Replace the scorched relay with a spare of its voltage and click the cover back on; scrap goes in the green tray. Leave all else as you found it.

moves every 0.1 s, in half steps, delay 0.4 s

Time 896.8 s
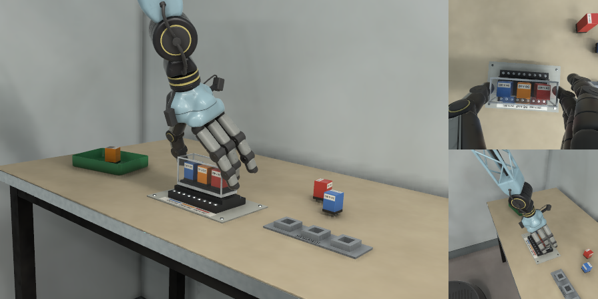C513 R496565517524593529576501435121t500428677i530594676m500572680r470595676e433403454

R501506498
R501502498
R501500498
R501496498
hold
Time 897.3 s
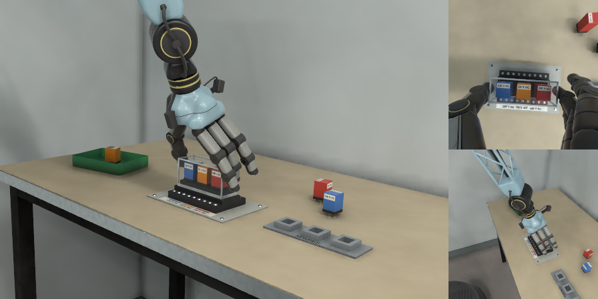C513 R496566517524592530576501435121t500428677i530594676m500572680r470595676e434403454

hold
R501502498t500525501m500461500
R501508498t500508501m500487502
Rt500499500m500501500
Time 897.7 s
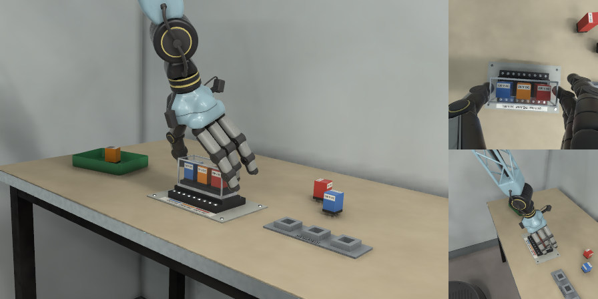C513 R496565517524593529576501435121t500428677i530594676m500572680r470595676e433403454

hold
Rm500501500
Rt500501501m500501501
Rt500498501i500502499m500503500r500502499
Rt500492501i500511495m500508500r500511494
